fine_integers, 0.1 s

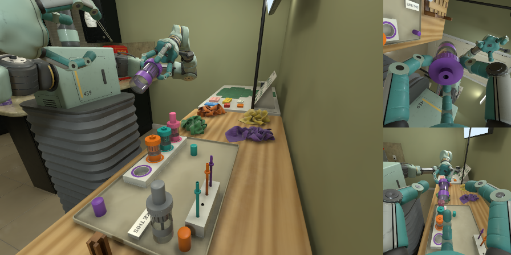R 399 -251 474, 0 100 0, 89 0 -46, 71, tips 0 -44 146, 37 22 146, -38 22 146. L 389 2 389, 0 -90 -44, 68 -33 66, 53, tips 0 32 145, 31 -18 146, -30 -18 146. Base. Camera 739 -537 431, -35 85 -39, 93 37 -2
39897,-25099,47446,-13977,-8463,-8532,7109,0,-4383,14620,3732,2184,14586,-3768,2185,14627,38912,232,38868,19195,7431,-4697,5271,0,3232,14549,3089,-1780,14624,-3017,-1793,14587,0,0,0

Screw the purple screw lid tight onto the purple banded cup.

39824,-18413,47500,-14052,-8464,-8475,7141,0,-4320,14602,3841,2239,14568,-3743,2204,14614,39460,2582,42901,17164,6617,-5256,3769,0,1262,13845,-111,-380,13124,1,-318,13092,-18,13,0
